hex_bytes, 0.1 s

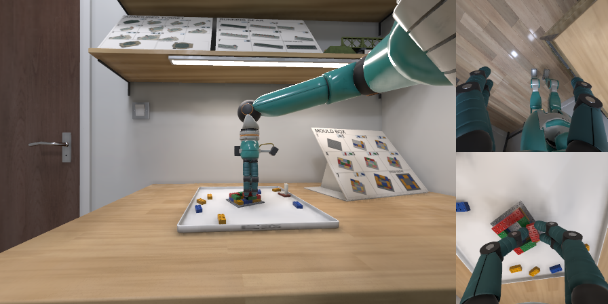R 66 113 459, 0 100 -1, -8 -1 -100, 13, tips 0 -14 146, 12 12 147, -12 20 146. L -377 -58 59, 0 100 0, 70 0 72, 126, tips 0 75 145, 12 -74 147, -12 -74 147. Base. Head -46 0. Camera 161, 0 0 100, 100 0 0

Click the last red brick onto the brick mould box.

7BF80880280080473FFFF800800800800800800800800800800800800800800800000800800800800800800800800800800800800800800
